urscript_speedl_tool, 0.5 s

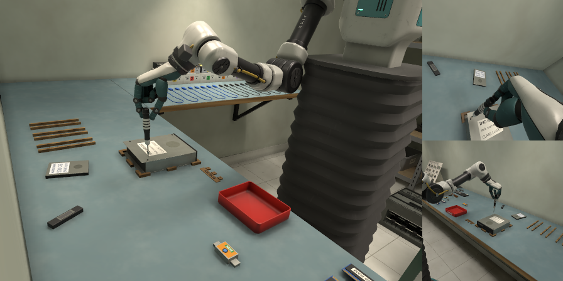R -135 255 728, -7 99 -8, -99 -6 10, 1, tips 19 37 124, 15 62 125, 6 44 67, -10 41 59, -21 38 54. Base. Camera 1226, 4 40 92, 100 -9 0

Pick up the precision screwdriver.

speedl(in_tool([0.006, -0.005, -0.002, -0.13, -0.11, 1.68]), a=5)
rq_move(255)
set_thumb([0.000, 0.000, 0.000])
set_index([0.000, 0.000, 0.000])
set_middle([0.000, 0.000, 0.000])
set_ring([0.000, 0.000, 0.000])
set_little([0.000, 0.000, 0.000])
set_base([0.000, 0.000, 0.000])
